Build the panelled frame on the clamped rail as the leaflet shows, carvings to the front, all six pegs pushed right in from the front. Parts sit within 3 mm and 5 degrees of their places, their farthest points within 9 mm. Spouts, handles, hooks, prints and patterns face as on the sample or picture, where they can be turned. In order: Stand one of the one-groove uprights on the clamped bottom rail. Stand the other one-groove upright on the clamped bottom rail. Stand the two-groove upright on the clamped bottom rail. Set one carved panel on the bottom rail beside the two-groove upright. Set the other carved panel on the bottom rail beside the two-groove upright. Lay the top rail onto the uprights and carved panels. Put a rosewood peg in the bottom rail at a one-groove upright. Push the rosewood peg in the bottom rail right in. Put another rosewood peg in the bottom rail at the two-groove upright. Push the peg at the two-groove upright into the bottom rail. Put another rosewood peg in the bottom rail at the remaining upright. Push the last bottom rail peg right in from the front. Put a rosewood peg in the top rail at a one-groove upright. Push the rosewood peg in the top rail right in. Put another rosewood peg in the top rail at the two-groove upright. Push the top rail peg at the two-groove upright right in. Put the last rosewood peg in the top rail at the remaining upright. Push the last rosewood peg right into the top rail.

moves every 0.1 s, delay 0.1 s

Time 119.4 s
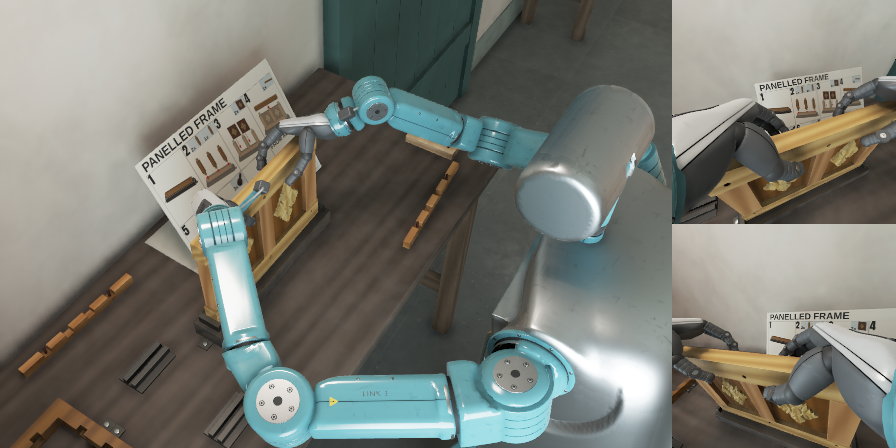C548 R473748502455562436417498556048t515515625i521578625m504578625e579753525 L455748476537578550582498443048t515485624i521422625m505422625e481727371

R500499500
R500496500 L500496500
R500490500 L500490500
R500483500 L500483500
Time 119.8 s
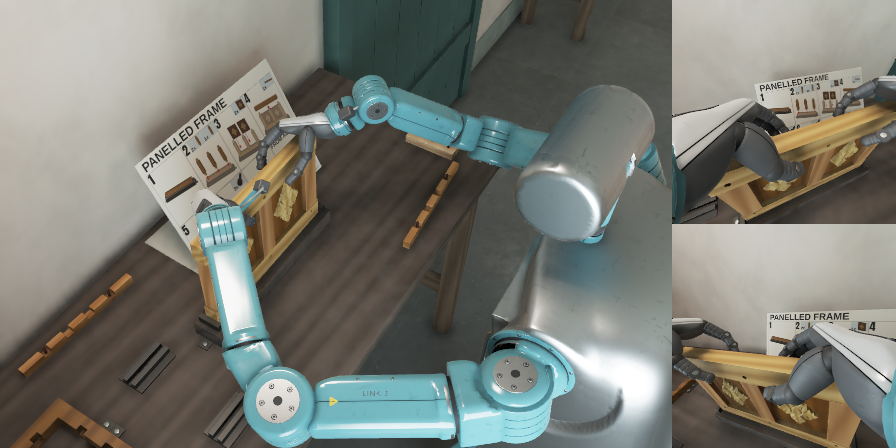C548 R473747502455562436417498556048t515515625i521578625m504578625e579752525 L455747476537578550582498443048t515485624i521422625m505422625e481727371

R500478500 L500478500
R500478500 L500478500
R500482500 L500482500
R500489500 L500489500
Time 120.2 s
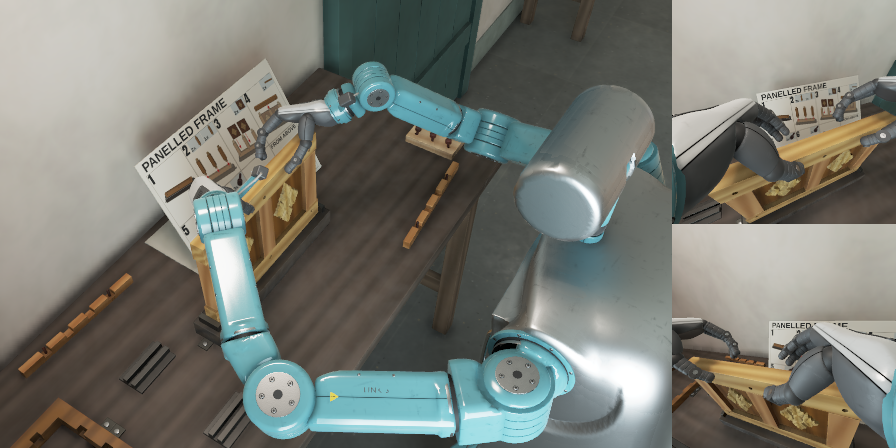C548 R473739502455562436417498556048t515515625i521578625m504578625e577748526 L455739476537578550582498443048t515485624i521422625m505422625e481723372

R500495500
L500499500
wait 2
Rt500499500i500502500m501501500
Rt500494501i501508501m501505501
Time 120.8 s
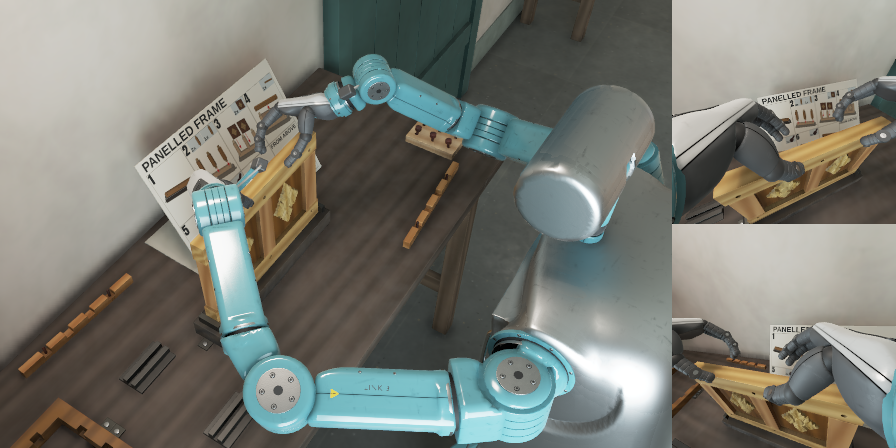C548 R473736502455562436417498556048t515515625i521578625m504578625e576746526 L455736476537578550582498443048t515485624i521422625m505422625e481722373

Rt500484501i502518501m501514502
Rt500477499i502520500m502522501
Rt500480497i502518498m502522499
hold
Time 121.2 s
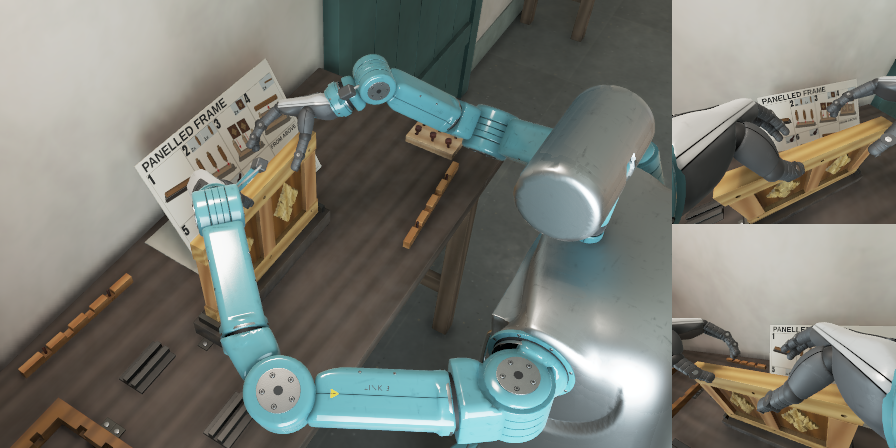C548 R473736502455562436417498556087t515496625i523599626m505596627e576746526 L455736476537578550582498443048t515485624i521422625m505422625e481722373

hold
hold
Rm500501500
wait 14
R507503509501499500500t500511502i500495501m500495500e508499507 L510497495502499498500
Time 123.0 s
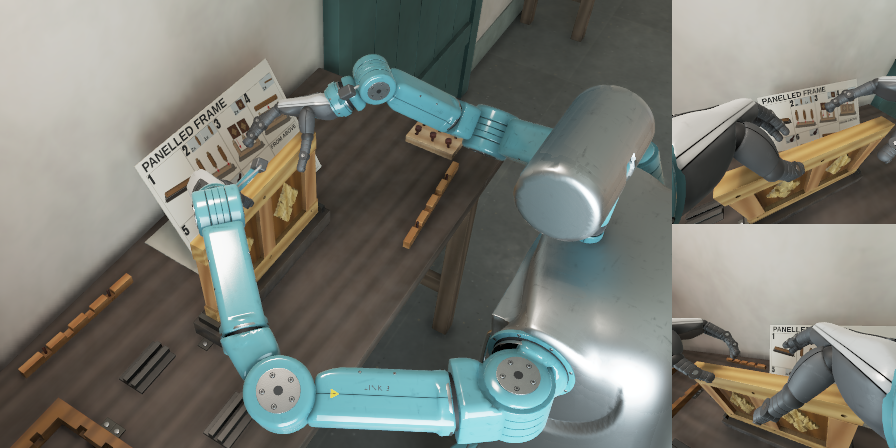C548 R473736502455562436417498556096t515488623i524604625m506606625e576746526 L455736476537578550582498443048t515485624i521422625m505422625e481722373

R514506519502498499500t500517502i500489501m500489500 L521494490504498496500
R521509528502497499500t500516501i500490500m500488500 L533496487506498493500e502505471
R524510532502496499500t500512500i500494499m500488500 L541504486508499490500e503509468
R528512536503496499500t500511500i500493499m500488500 L541520491509500489500
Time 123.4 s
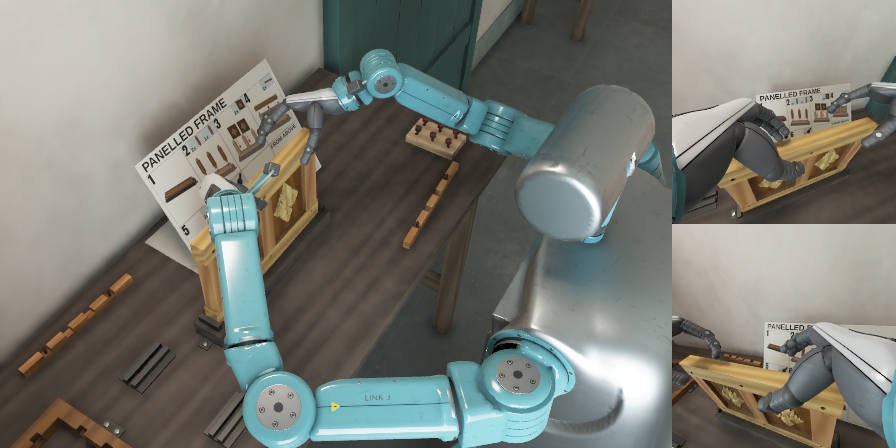C548 R478738509457564436416497554077t515503625i523593627m506596625e582747530 L463734473540573555583496445048t515485624i521422625m505422625e481723365

R530514538505496499500t500514500i500490500m500488500 L537535497509500489500
R532515538506495500500t500513500i500490500m500488500 L531544504508499489500
R533516537506495500500t500510500i500489500m500488500 L526549507507499490500
R534517536506496500500t500509500i500489500m500488500 L522551510507499491500
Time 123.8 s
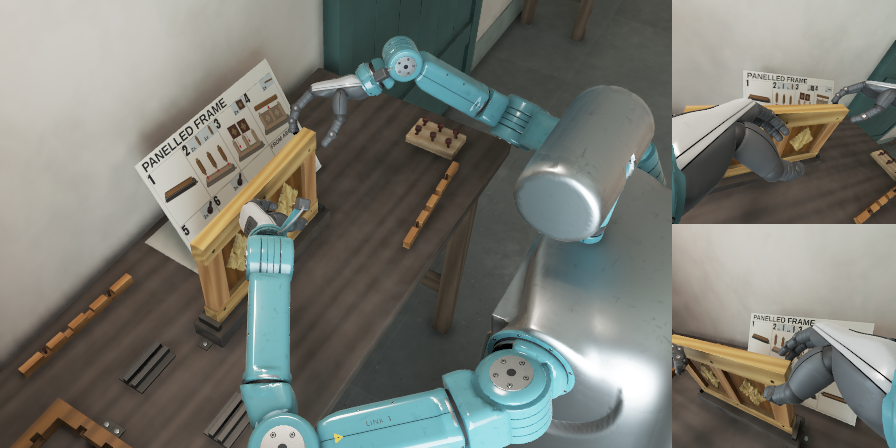C548 R491744524461568438413495548049t515518625i523583626m506582625e594749536 L479746472549559564583490445048t515485624i521422625m505422625e483733356

R535518534507496500500t501500500i500500499 L519552512507498492500
R536519531509495500500t501505499i500497499m500497499 L518552514506497492500e511535506
R537519529510495500500t500501500i500496500m500498500 L518551515506497492500
R539518527510495500500t500503500i500490500m500496500 L518548515507495492500
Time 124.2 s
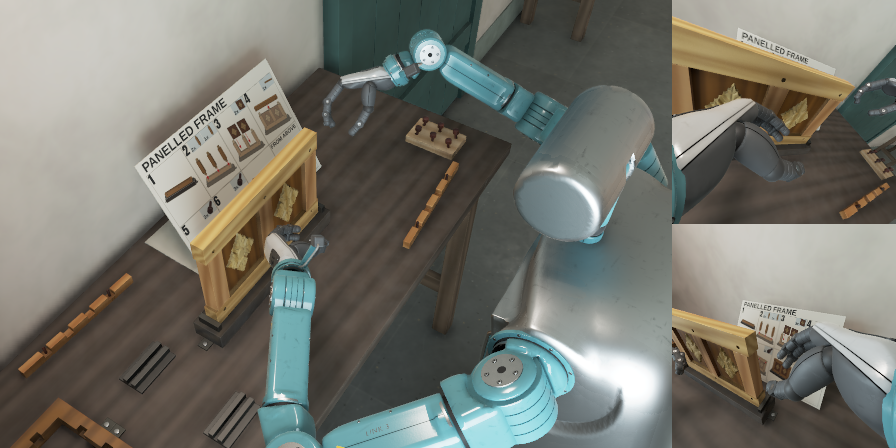C548 R506752539465575443410489542035t515524624i523577625m506570625e608751539 L488767477554546570583485446048t515485624i521422625m505422625e487748357

R540519525511496499500t500504499i500499500m500497500 L517545515507494493500
R542518524512496499500t501515497i500495499m500492498 L513535512505494494500
R543517523512496499500t500501500i500497500m500499500 L509525509504495496500
R543516522512496498500t500502500i500496500m500498500 L505513504
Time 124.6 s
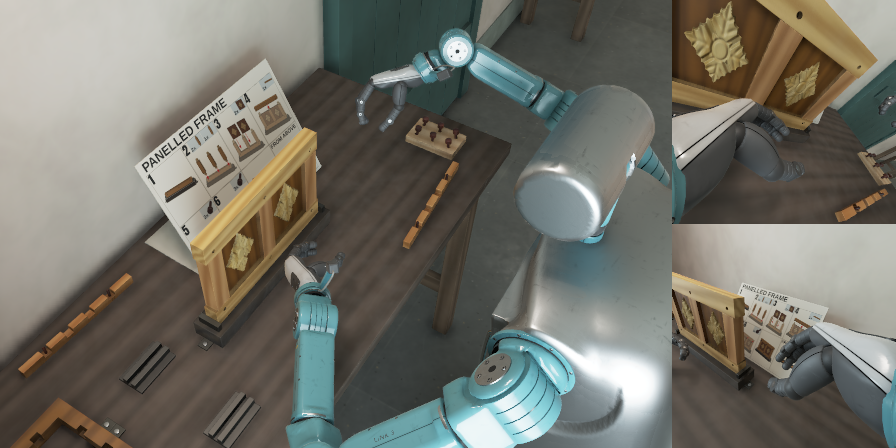C548 R523760550469583454407484534022t516531623i523570625m506566625e624751541 L495785483553533578585481450048t515485624i521422625m505422625e496765361

R543515522513496498500t499493501m500503501e539487500
R543514523513496497500e537483499
R543514524513496496500t500496501e533482498
R541515525512495495500e529482497
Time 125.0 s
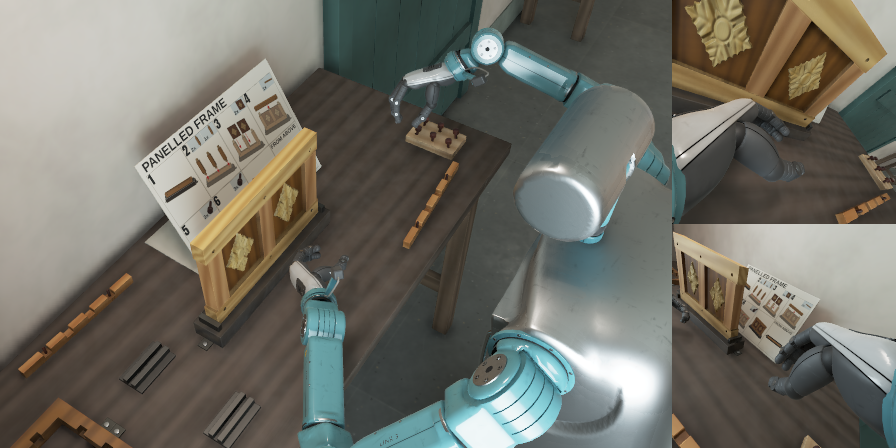C548 R542767560473591469405481525022t515529624i523566625m506566625e640746540 L496788484552531580586481452048t515485624i521422625m505422625e499769361

R540517526512495494500e523482498
R537520526513495492500e519485497
R534524525513495490500
R526529520512495489500
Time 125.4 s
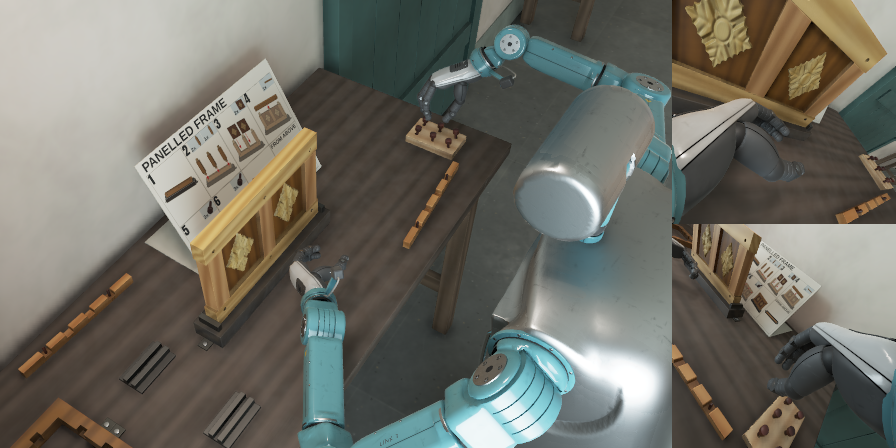C548 R560774571483597485402485515024t515527625i523566625m506567625e651739539 L496788484552531580586481452048t515485624i521422625m505422625e499769361

R517533514510495490500
R509531508507496492500
R503524503504497495500
R500513501502499497500
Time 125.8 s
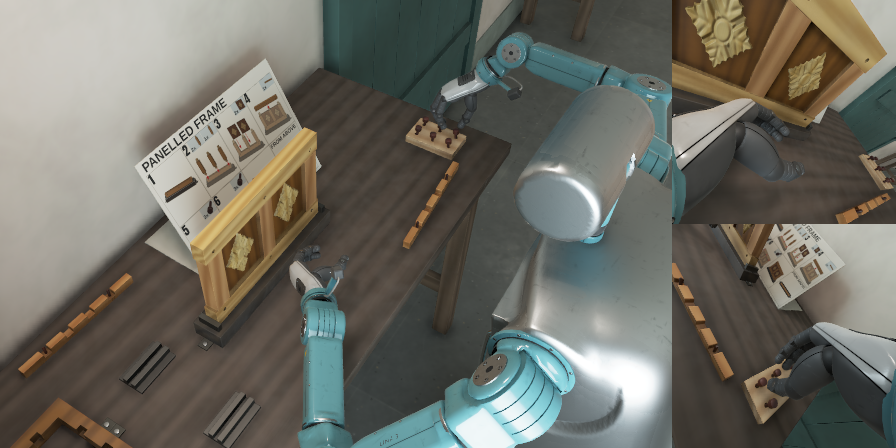C548 R568787578497600498400497507024t515527625i523566625m506567625e651740538 L496788484552531580586481452048t515485624i521422625m505422625e499769361

hold
hold
hold
R499509499
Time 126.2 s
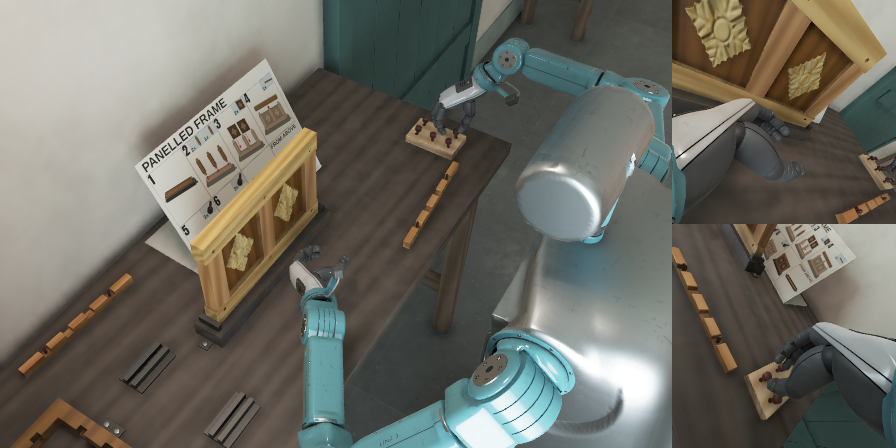C548 R569790579500600500400500506024t515527625i523566625m506567625e650741538 L496788484552531580586481452048t515485624i521422625m505422625e499769361

R498518499t500504500i500499500m500498500
R498522500500499500500t500506500i500496500m500495500
R499519500
R500511500t500505500i500496500m500495500
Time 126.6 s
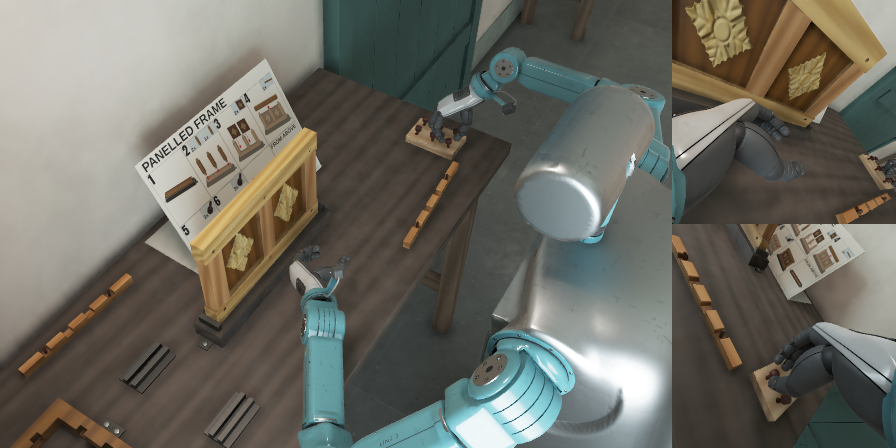C548 R568797579500600500400500505017t515531625i523564625m506563625e649745538 L496788484552531580586481452048t515485624i521422625m505422625e499769361

Rt500503500i500496500m500496500
R500500500t500501500i500501500m500499500
Rt500507498i500498500m500497499
Rt501512496i499495499m500495498
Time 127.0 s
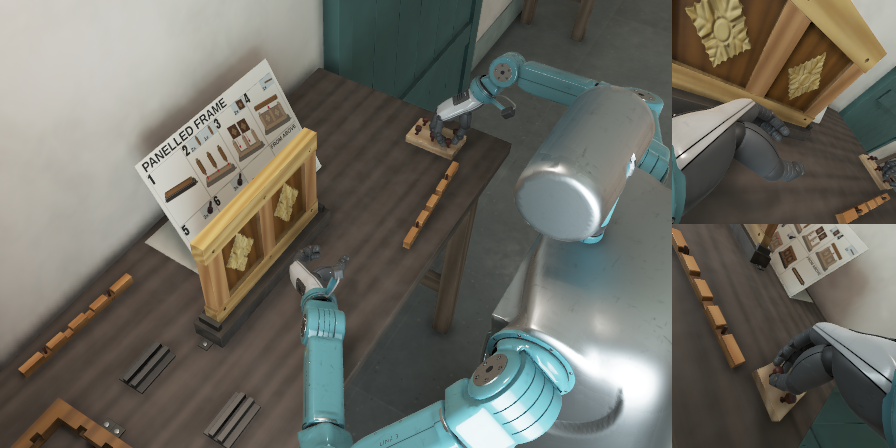C548 R568799578500600500400500505012t515534625i524561625m506560625e649746537 L496788484552531580586481452048t515485624i521422625m505422625e499769361

Rt500508497i500496499m500496498
R500500500t500506498
Rt500505499m500497499
R500498500t500506498 Lt500497500i500502500m500503500
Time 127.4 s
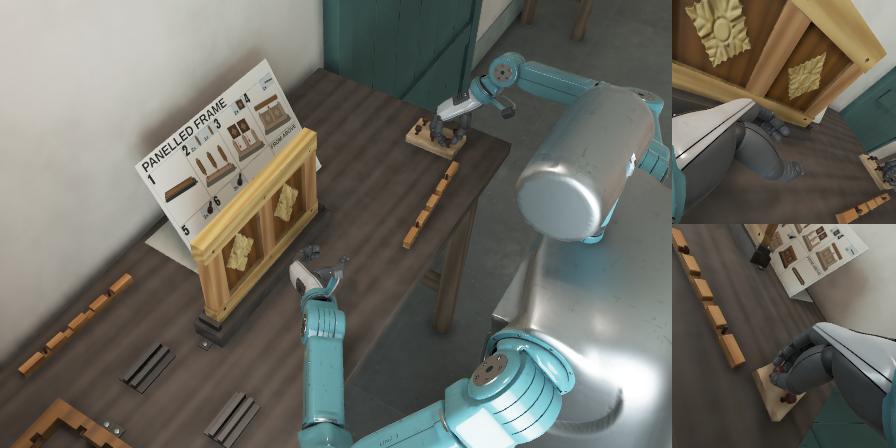C548 R568799578500600500400500505008t516536624i524560625m506559625e649746537 L496788484552531580586481452048t515485624i521422625m505422625e499769361

R500490500t501511497i499495499m500495498 Lt500495500i500505500m500505500
R500482500t501512496m499494497 L500499501500500499500t500495500m500505500
R499479499503498500500t501512496i499494498 Lt500496500i500504500m500505500
R499479498506496501500t501512496m499493497 L500500500t500496500i500504500m500505500
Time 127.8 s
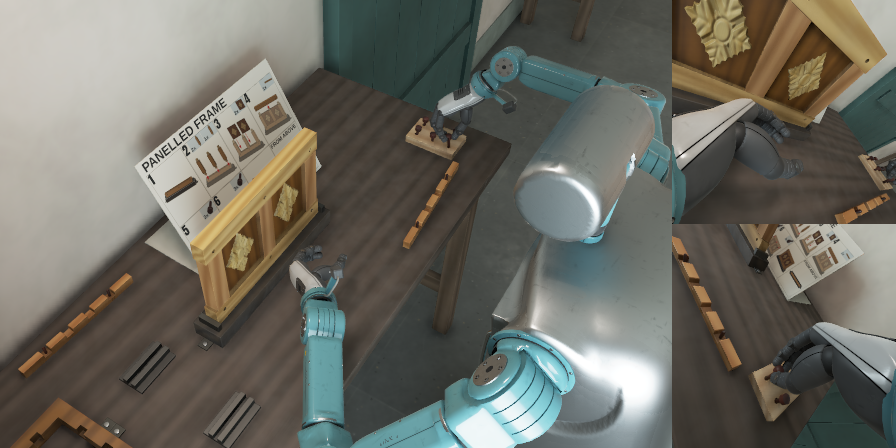C548 R568794578500600501400500505007t516537624i524560625m506559625e649744538 L496788484552531580585480452039t515480624i521426625m505427625e499769362

R497482494509493502500 Lt500496500i500504500m500505500
R494485491512491502500t501513496 Lt500496500i500504500m500505500
R490489487514489502500i498494498 Lt500496500i500504500m500505500
R487492483515488502500t501513495 Lt500496500i500504500m500505500
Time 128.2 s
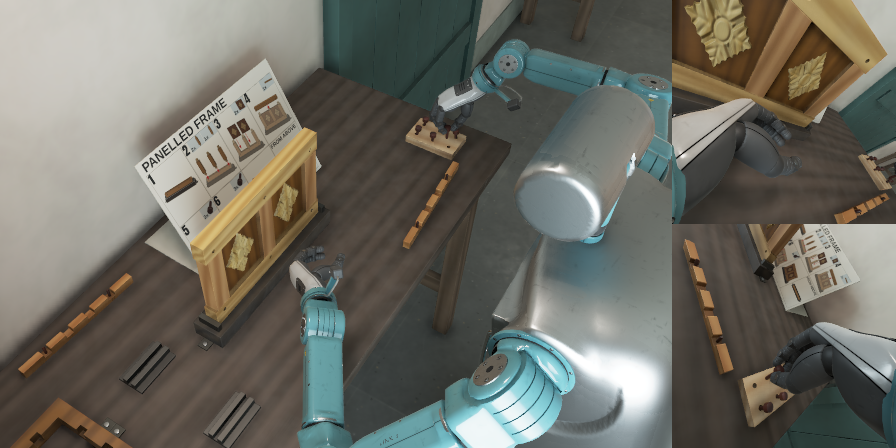C548 R566787576497599516400498494006t516538624i524559625m506558624e653739538 L496788484552531580585480452029t516476624i521431625m505433626e499769362

R484496480515488503500t501514495 Lt500496500i500504500m499505500
R482499478514489503500i499493498 Lt500495500i500504500m499505500
R481502475514489503500 Lt499495500i500504500m500506500
R480503474515489503500m500493497 Lt499495500i500504500m500505500
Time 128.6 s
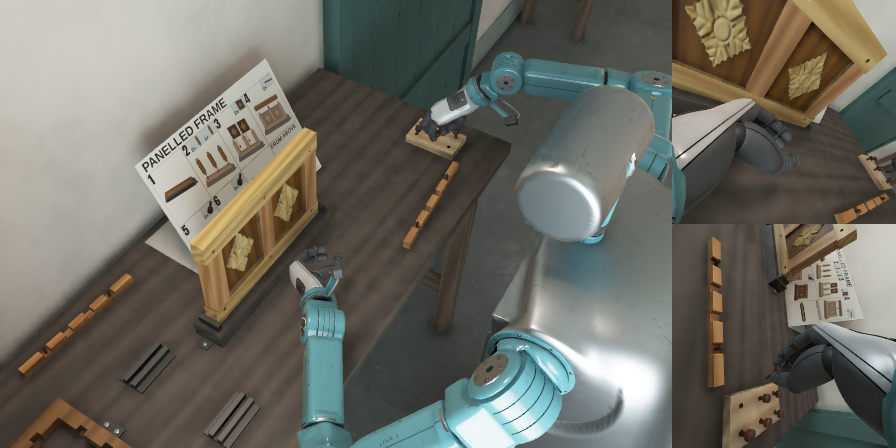C548 R559785568489593536403498476006t516538624i524559625m505558625e654737538 L496788484552531580585480452018t516471625i521436625m504439626e499769362

R479505472515488502500 Lt500495500i500504500
R478506471515488502500 Lt500495500i500504500
R477507470515489503500 Lt500496500i500504500
R477507469515489503500 Lt500497499i500501500m500501499
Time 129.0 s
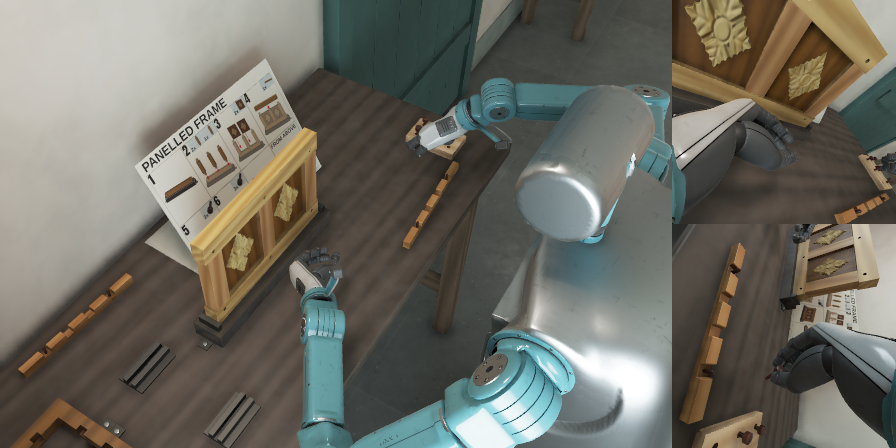C548 R549787557479582553408502460006t516538624i524559625m505558624e652744537 L496788484552531580585480452008t515465625i521441625m504443626e499769362

R477507469515489503500 Lt501494498i500503499m500502499
R477507468515488502500 Lt500499500i500501500m500501500
R478507468515488502500 Lt500497499i500502499m500501499
R478506468515489503500 Lt500494498i500504499m500502499
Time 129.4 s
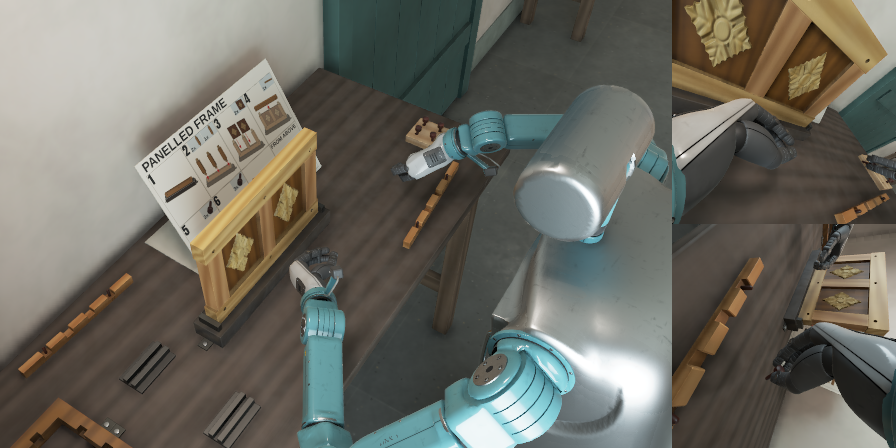C548 R538790544467568565416510447006t516538624i524559625m505558624e646756534 L496788484552531580585480452002t516461624i521443625m504445625e499769362

R479506468515489503500 Lt500502501i500500501m500499501
R479505467515489502500 Li500499501m500498501
R479505468515488502500
R479505469514488503500
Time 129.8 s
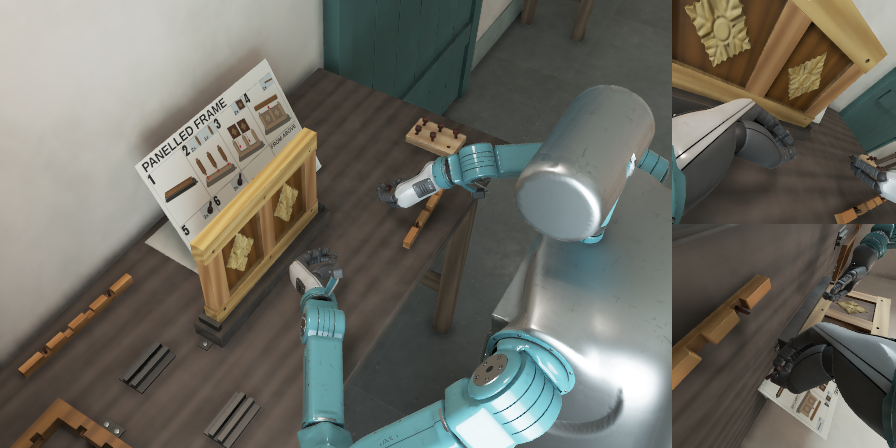C548 R529791531453552572425520437006t516538624i524559625m505558624e638767529 L496788484552531580585480452003t515462624i521444625m504444625e499769362

R480505471514489503500
R481505472515489502500
R481504474515488502500
R481503476515488502500
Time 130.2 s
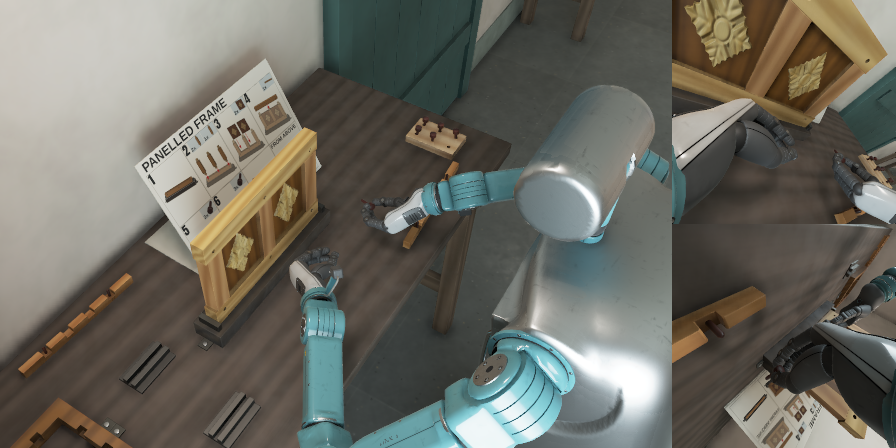C548 R520793519440534572436533431006t516538624i524559625m505558624e630774524 L496788484552531580585480452004t515463625i521444625m504444625e499769362

R481503479515489502500t500514495i498492497
R481502482515489503500
R481502486515488503500
R481502491514488502500
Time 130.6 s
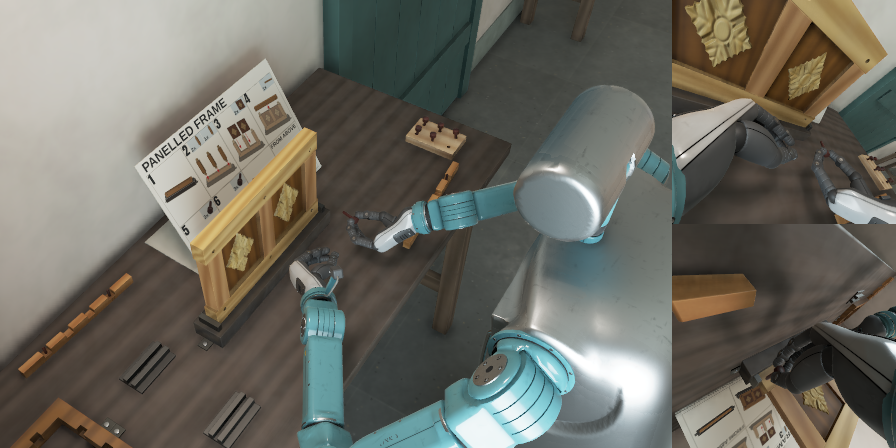C548 R511793510427516567446546430006t515538624i523559625m505558624e624777522 L496788484552531580585480452004t515463625i521444625m504444625e499769362

R482502497514489502500
R482502502513490502500
R484501506509493501500
R486500508505496501500
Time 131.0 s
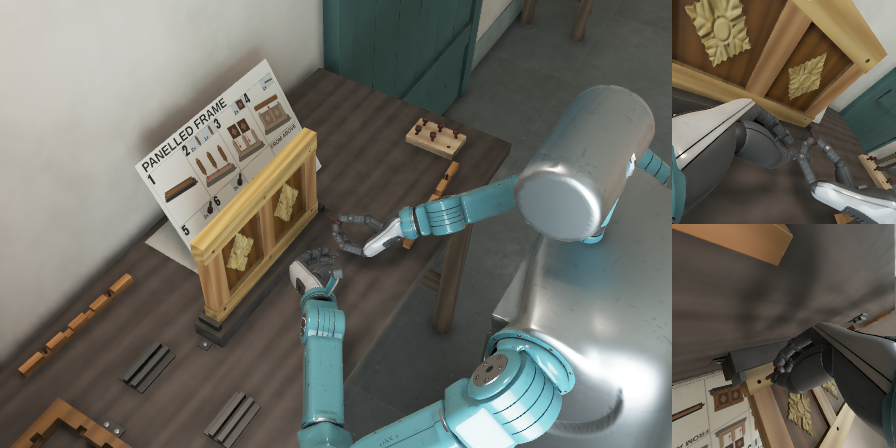C548 R502793509417502556455559433006t515538624i523559625m505558624e618775523 L496788484552531580585480452004t515463625i521444625m504444625e499769362

R492500505
R497501502
hold
hold
R499500501499499499500
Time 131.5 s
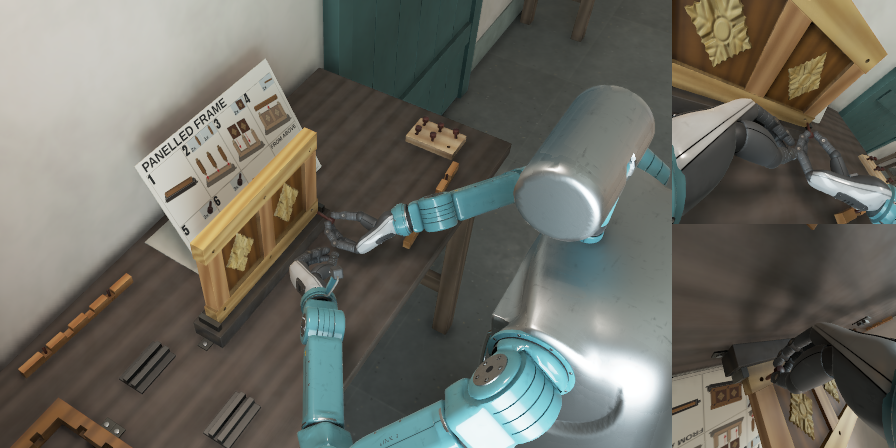C548 R499793511416500555456560433006t515538624i523559625m505558624e616774525 L496788484552531580585480452004t515463625i521444625m504444625e499769362

R498499502498497497500
R498499504498497497500
R498499504498497497500
R497500504498497497500
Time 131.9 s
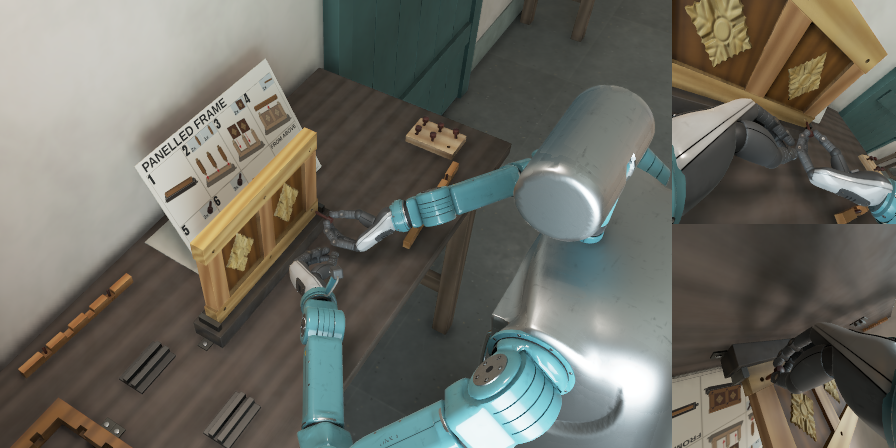C548 R499793512415503552460560431006t515538624i523559625m505558624e615771527 L496788484552531580585480452004t515463625i521444625m504444625e499769362

R496499504499497498500
R496500504
R496500504500499499500
R496500502
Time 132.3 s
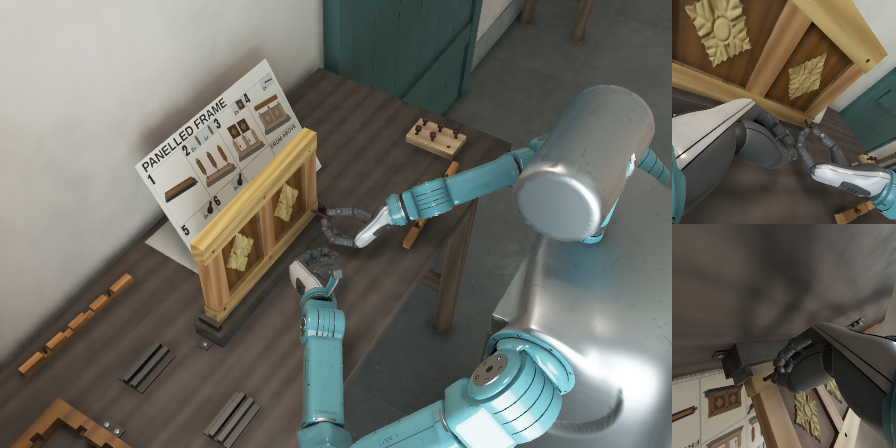C548 R497793513413506549464560429006t515538624i523559625m505558624e613767530 L496788484552531580585480452004t515463625i521444625m504444625e499769362

R497500502
R498500502
R497500503
hold
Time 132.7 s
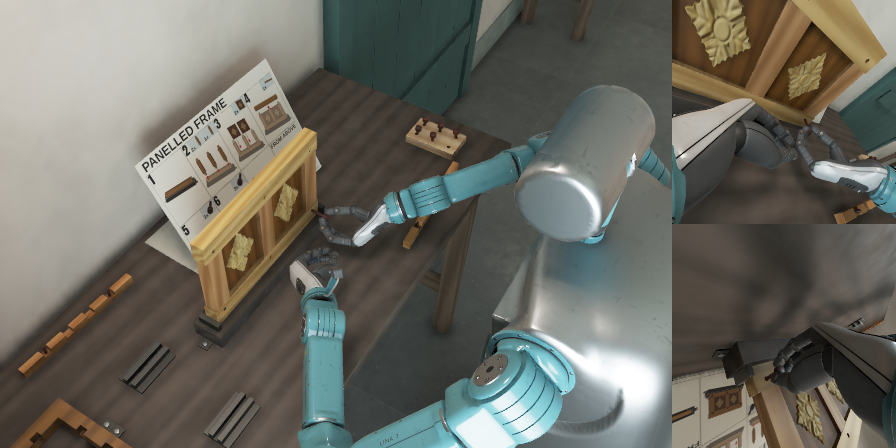C548 R496793514413507548465560428006t515538624i523559625m505558624e612766531 L496788484552531580585480452004t515463625i521444625m504444625e499769362

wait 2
R499500501t500507498i499496499m500497499
Rt500501500i500499500m500499500
R500500500t500499500i500501500m500501500
Rt500499500i500502500m500502500
Rt500498500i500502500m500502500
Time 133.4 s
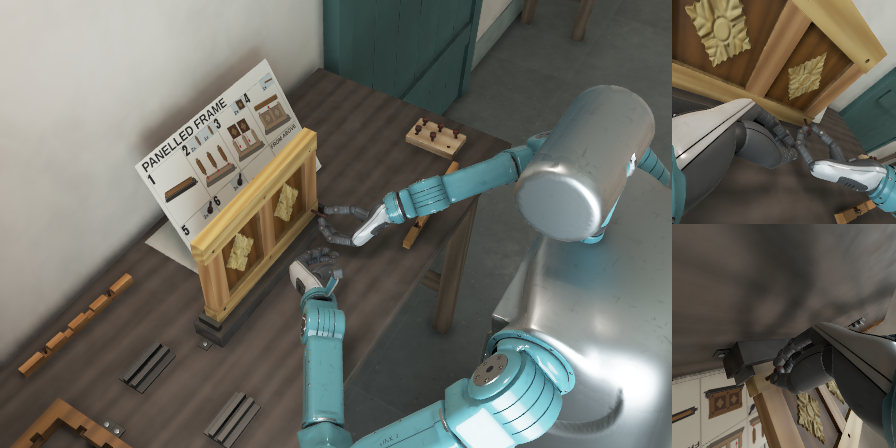C548 R496793514413507548465560428010t515536624i524561625m505560625e612766531 L496788484552531580585480452004t515463625i521444625m504444625e499769362

Rt500498500i500503500m500503500
Rt500493500i500506500m500507500
Rt500493500i500505500m501505500
Ri500502500
hold
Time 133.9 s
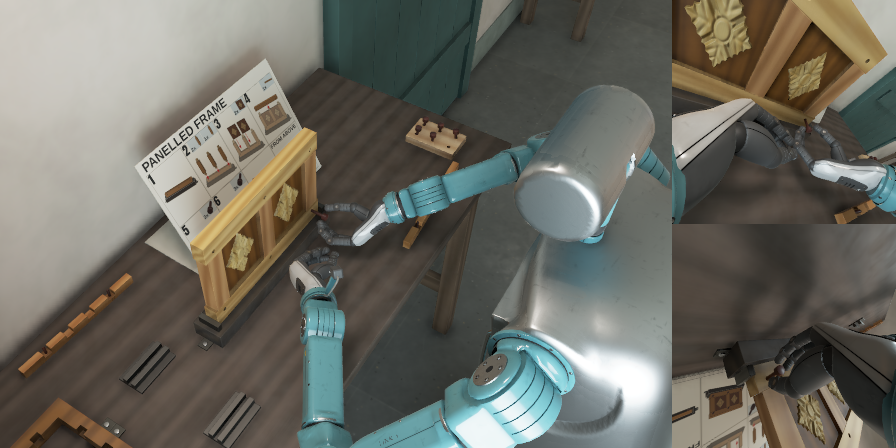C548 R496793514413507548465560428022t515529624i524566625m506566625e612766531 L496788484552531580585480452004t515463625i521444625m504444625e499769362

R501500499
R508500495
R516500491499501500500
R519499490495504499500
R517498493490508498500
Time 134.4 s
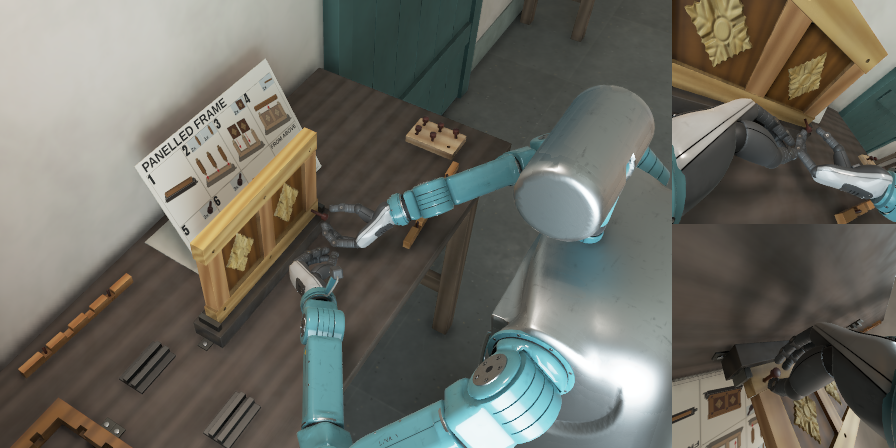C548 R499793512413507549465560428023t515528624i524566625m506566625e615767530 L496788484552531580585480452004t515463625i521444625m504444625e499769362

R516498498488511498500
R517498503487512498500
R517498509486512497500
R517497514486511497500
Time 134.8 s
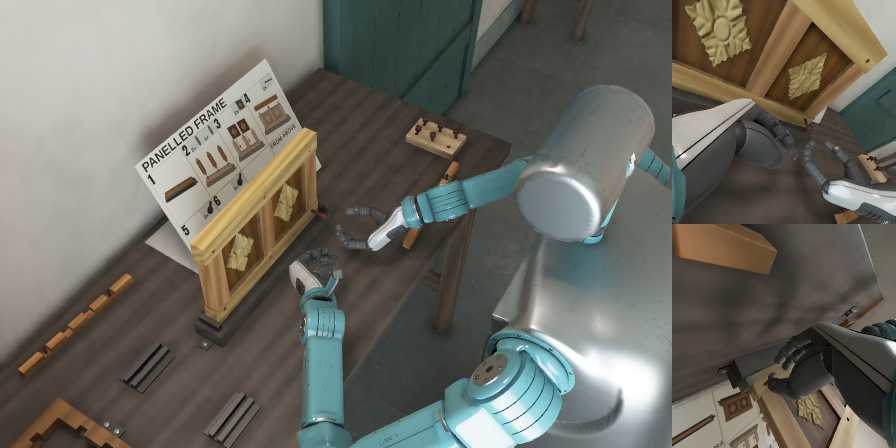C548 R507793511421518558456549425023t515528624i524566625m506566625e620771528 L496788484552531580585480452004t515463625i521444625m504444625e499769362

R517497518486511497500
R516497521486512497500 L502500501
R516496524486512498500 L509499507
R516496527486512498500 L517499516
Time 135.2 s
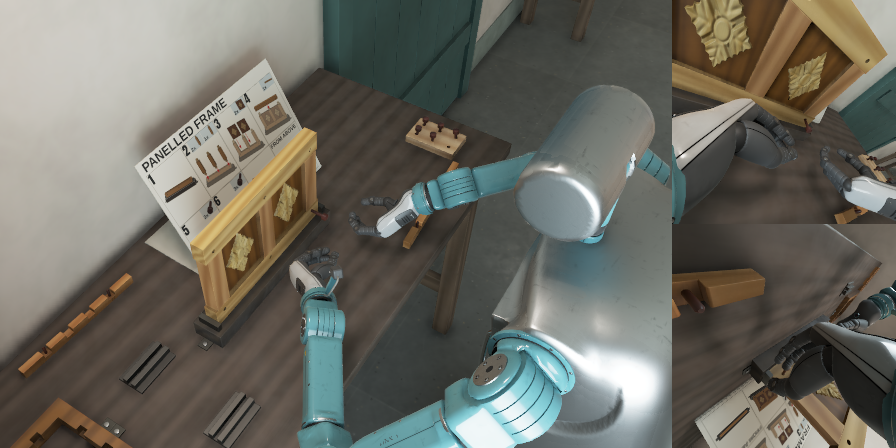C548 R515792518433535565445535424023t515528624i524566625m506566625e626769530 L497788484552531580585480452004t515463625i521444625m504444625e499769362

R517495529486512497500 L525500528
R517495530486512497500 L529503537e516517537
R516494531486512497500 L527507544
R517494532486512497500 L522511548501500500500
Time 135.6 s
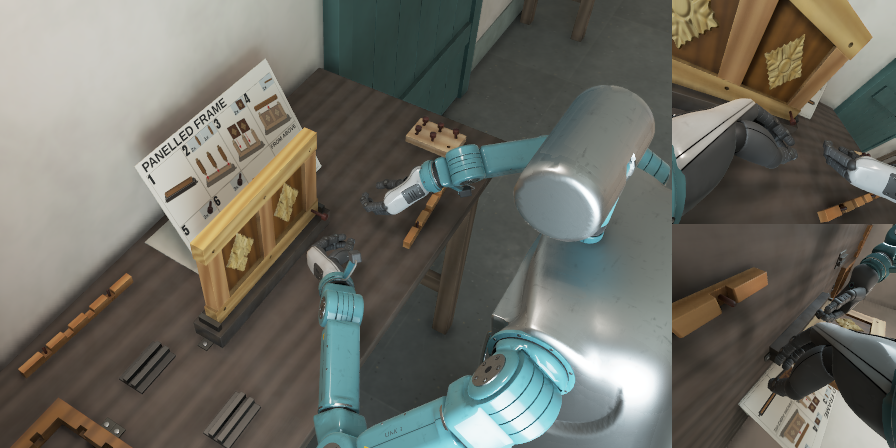C548 R523791530446551567433522429023t515528624i524566625m506566625e632763533 L506788495552530580585480452004t515463625i521444625m504444625e505776372

R517493533486511497500 L519512547
R518493533487511497500 L515511543499500501500
R518492533487512497500 L504507532
R518492533486512497500 L493503520
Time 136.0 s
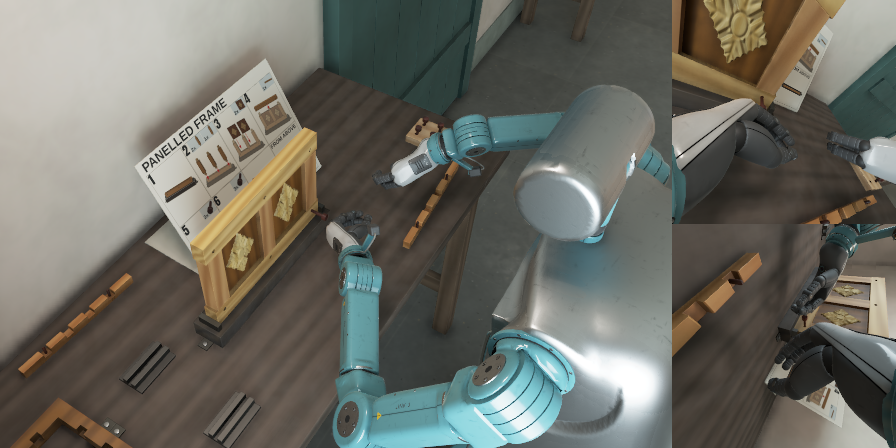C548 R531789544460566563422511438023t515528624i524566625m506566625e638754537 L515793514552530580585480451004t515463625i521444625m504444625e513779391

R518492533486512498500 L489500510
R519492533486512498500 L491499505
R519492532486512497500 L493499502
R519492531486511497500 L491498502
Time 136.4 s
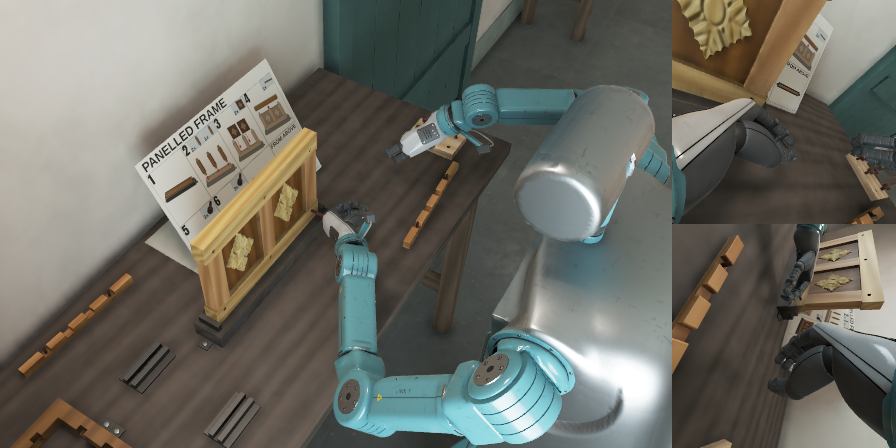C548 R539786557473579554412503452023t515528624i524566625m506566625e644745540 L512794520552531579585480452004t515463625i521444625m504444625e513776398

R518493530486511497500 L489498503e491491503
R518494530487512497500 L490498503m500497501
R517496528487512497500 L489499503m500496501
R517497527486512497500 L489499504m500495502
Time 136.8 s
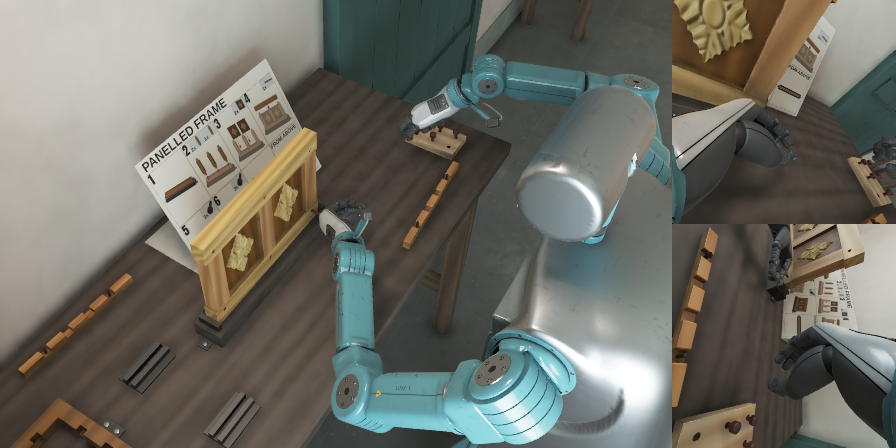C548 R548783570484590540406498467023t515528624i524566625m506566625e646740541 L510793521552531580586480453002t515463625i521444625m504447624e511774399

R515499525486512497500 Lm500494502
R514501523486512497500
R512504520486512497500 Lm500494501
R510507517487511497500
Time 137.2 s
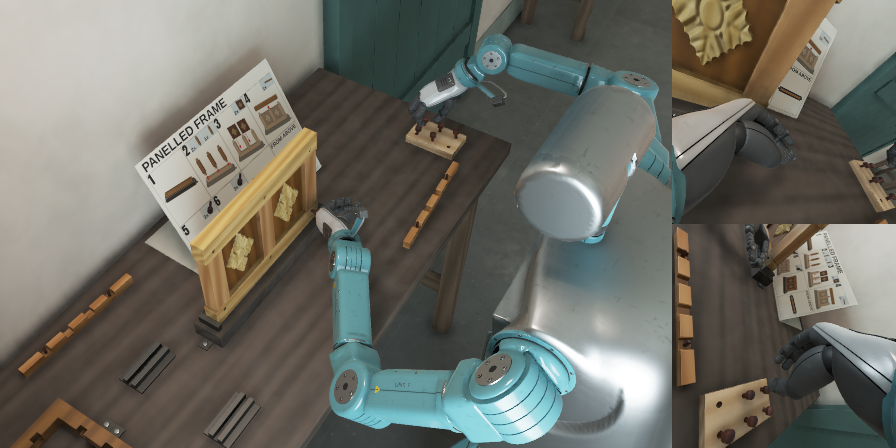C548 R555783579493597523401496485023t515528624i524566625m506566625e645739541 L509793522551531580586480453003t515463625i521444625m504445625e511773400

R507512513487511497500
R504514509488510497500
R502515505492507497500
R500513503495504498500 Lm501495502
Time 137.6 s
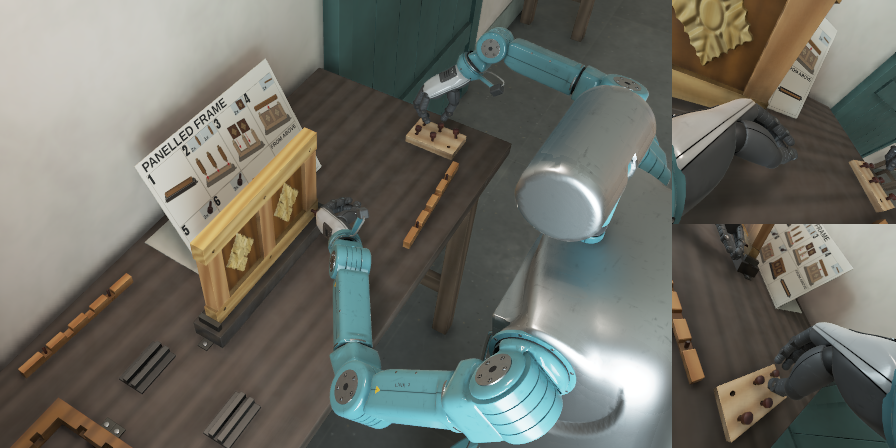C548 R559787584499600504400499501023t515528624i524566625m506566625e640742542 L509793522551531580586480453004t515463625i521444625m504444625e511773400

R500509501498502499500
R499504500500501500500
Lm500496501
hold
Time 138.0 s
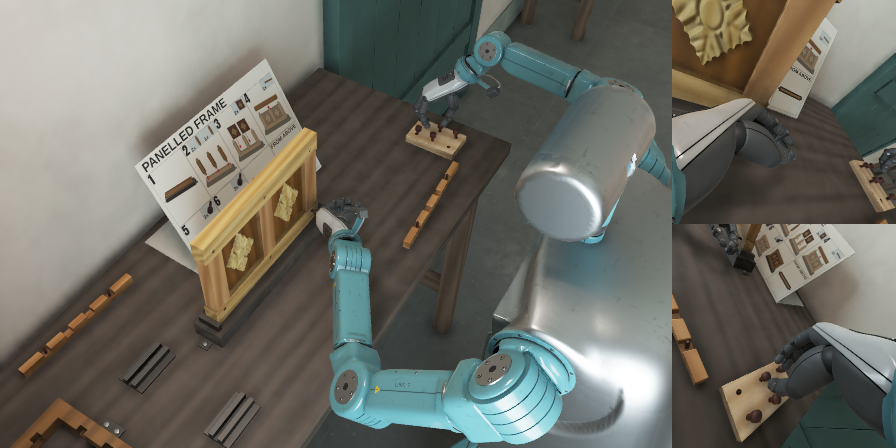C548 R560790585500600500400500505023t515528624i524566625m506566625e638744542 L509793522551531580586480453004t515463625i521444625m505443626e511773400

hold
Lm499497500
hold
R499501501
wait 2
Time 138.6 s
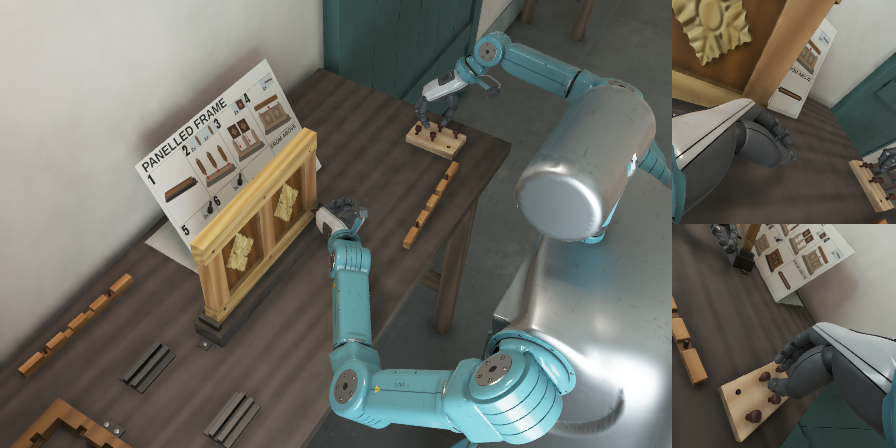C548 R560791585500600500400500505023t515528624i524566625m506566625e638744542 L509793522551531580586480453004t515463625i521444625m504443625e511773400

R499500500
hold
R499505499 L495500500
R499514498 L493500500
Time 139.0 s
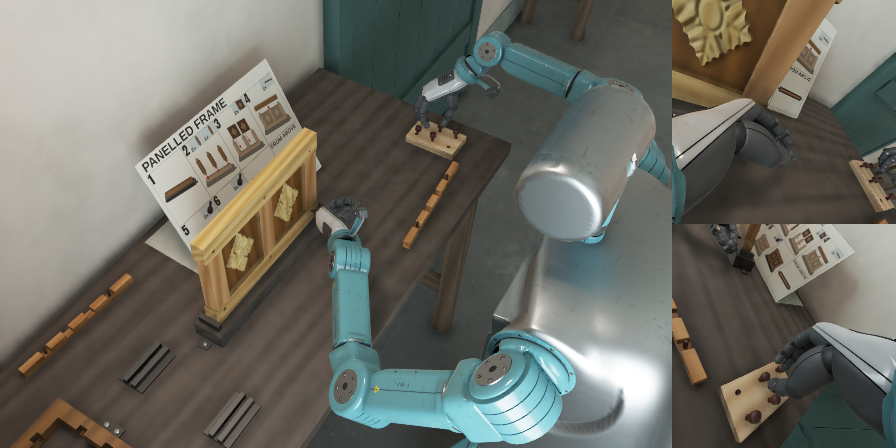C548 R559791585500600500400500505023t515528624i524566625m506566625e638744542 L509793522551531580586480453004t515463625i521444625m504443625e511773400

R499520498t500505500i500496500m500496500 L492500501
R499521499 L491500502
R499516500t500505500i500495500m500496500 L490500502m501497502
Rt500504500i500496500m500496500 L490499502
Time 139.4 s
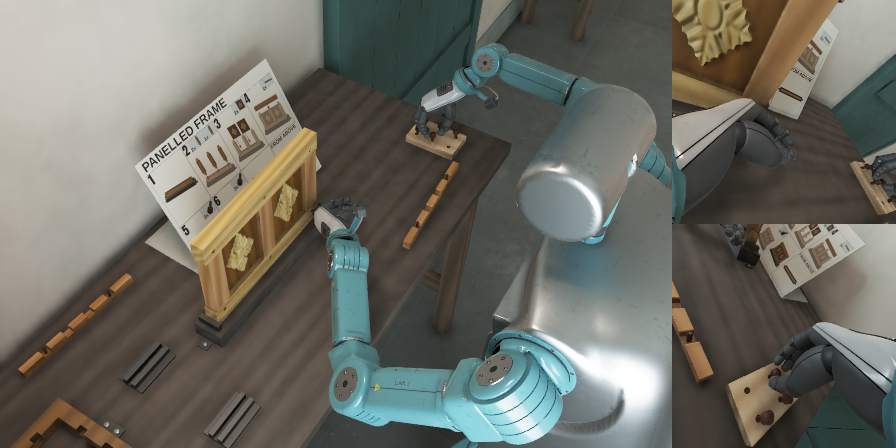C548 R559798584500600500400500505016t515532624i524562625m506563625e638746541 L507793523551531580586480453004t515463625i521444625m504444625e511773401

Rt500501500i500499500m500499500 L491499502
R500500500t501507498i500497499m500497499 L491499502m500496501
Rt500501500i500499500m500499500 L492499502
R499501501t500505498i500497499m500497499 Lm500493501
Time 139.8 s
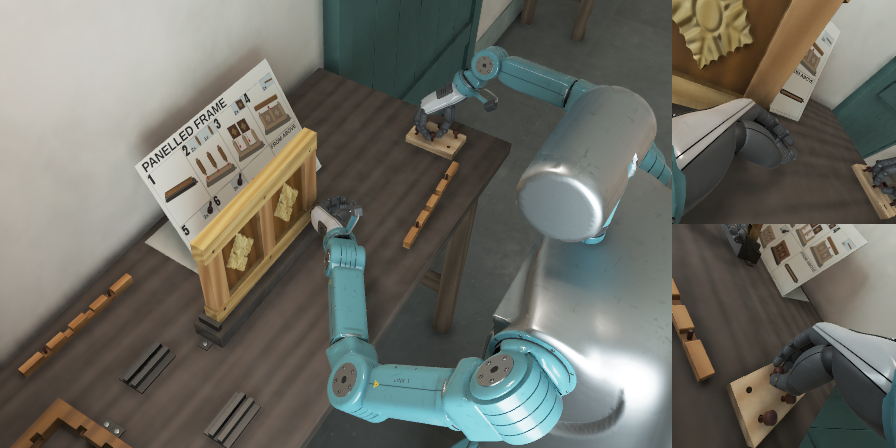C548 R559799584500600500400500505010t515535624i524559625m506561625e638747540 L506794524551531580586480453002t515463625i521444625m505447625e510771402

Rt501509497i499495498m500495498 Lm500491502
Rt501511496i499495498 Lm500489502
Ri499496499 Lm499488503
Rt501509497m499495498 Lm499487503
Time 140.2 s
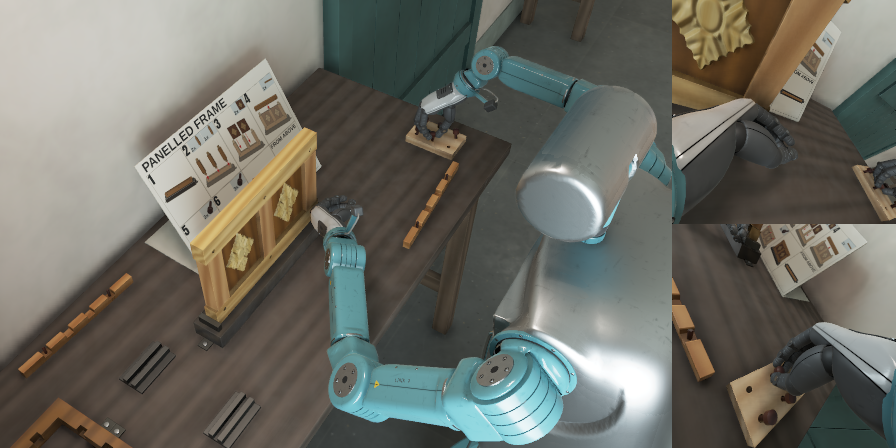C548 R559799584500600500400500505007t515537623i524558624m507560625e638747540 L506793524551531581586480454001t515463625i521444625m504449623e510772402

Rt500505499i499497500m499497499 Lm499485504
R498502501 Lm500484504
Rm500497499 Lm500483504
Rt500504499i500498499 Lm500483504
